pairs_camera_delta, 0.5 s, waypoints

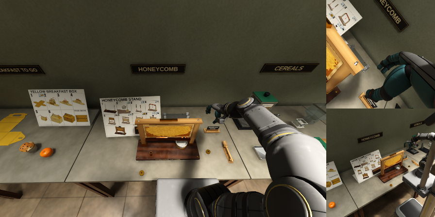R 250 44 602, -4 64 77, -23 -75 62, 50, tips 12 8 104, 20 71 105, 5 71 105. Base. Head 0 45. Camera 784, 0 -71 -71

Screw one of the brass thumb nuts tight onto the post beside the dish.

position x=+85 y=+46 z=+24 rotation rx=+6.8 ry=-3.0 rz=-19.5 grip=+1 thumb thumb_x=+0 thumb_y=+0 thumb_z=+0 index index_x=+0 index_y=+0 index_z=+0 middle middle_x=+0 middle_y=+0 middle_z=+0 | base forward=+0 left=+0 turn_left=+0.0 | head pan=-0.1 tilt=+0.0
